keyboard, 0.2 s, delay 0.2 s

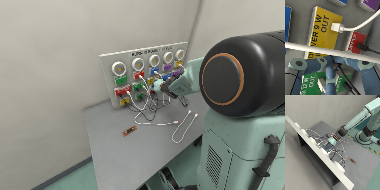R 82 389 599, -31 45 84, -1 88 -47, 6, tips 0 -7 142, 12 3 144, -12 3 144. Base. Head -31 39. Camera 1344, 0 63 78, 100 0 0

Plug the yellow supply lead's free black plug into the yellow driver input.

> d1 i4 e1 j1 x6
